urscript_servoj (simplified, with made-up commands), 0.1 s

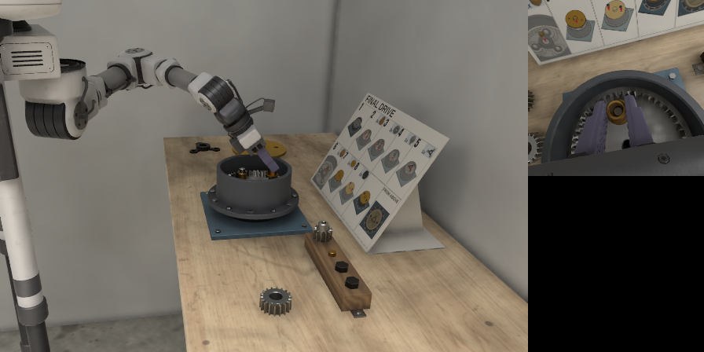R joints -50 96 86 134 119 75 -72, 696 -147 131, 59 -19 -79, -32 -95 -1, 22. Torso joints 639. Base. Camera 67 -1140 574, 48 79 -37, 86 -51 4
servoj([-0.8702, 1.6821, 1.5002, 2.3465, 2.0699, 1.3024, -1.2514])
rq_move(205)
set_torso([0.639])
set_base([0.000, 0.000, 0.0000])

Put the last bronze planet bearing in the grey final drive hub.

servoj([-0.8640, 1.6546, 1.5557, 2.3449, 2.1260, 1.2887, -1.2639])
rq_move(227)
